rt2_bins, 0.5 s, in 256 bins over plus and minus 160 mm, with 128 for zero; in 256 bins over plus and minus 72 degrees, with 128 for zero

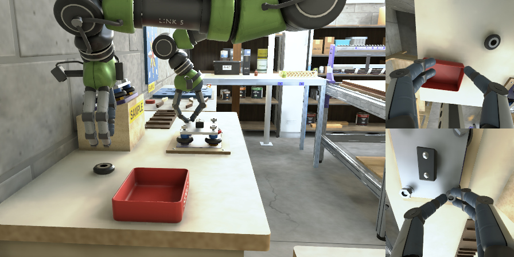R 579 -94 69, 0 1 -100, 87 50 1, 6, tips 0 -13 144, 12 10 145, -12 12 145. L 558 368 131, 0 0 -100, 37 -93 0, 54, tips 0 36 145, 12 -35 146, -12 -35 146. Base. Camera 176 871 291, 36 -90 -24, -93 -37 0

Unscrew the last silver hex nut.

0 129 127 128 128 128 230 255 128 128 128 128 128 128 128 128 128 128 128 128 128 128 128 146 128 128 128 128 128 128 128 128 128 128 128 128
